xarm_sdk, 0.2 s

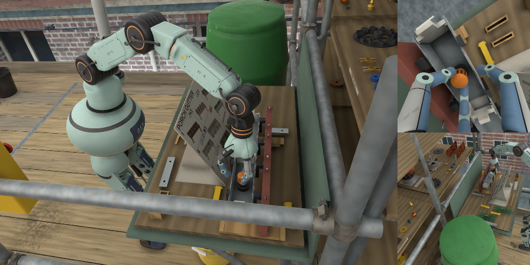R 559 -333 169, -4 -16 -99, -49 86 -12, 43, tips 0 -26 148, 31 18 147, -22 14 148. Base. Camera 622 -947 879, -21 73 -65, 98 18 -11
arm.set_servo_cartesian([559.3, -333.1, 168.6, -173.1, -6.3, -151.1])
arm.set_gripper_position(259)
arm.move_thumb(0.0, -26.5, 147.9)
arm.move_index(31.2, 18.0, 146.7)
arm.move_middle(-22.2, 14.5, 148.2)
base.move(0.0, 0.0, 0.0)

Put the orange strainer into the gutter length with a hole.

arm.set_servo_cartesian([559.8, -332.3, 163.6, -173.6, -6.8, -150.9])
arm.set_gripper_position(171)
arm.move_thumb(0.0, -23.3, 146.7)
arm.move_index(31.2, 17.9, 146.8)
arm.move_middle(-18.5, 10.4, 146.7)
base.move(0.0, 0.2, 0.0)
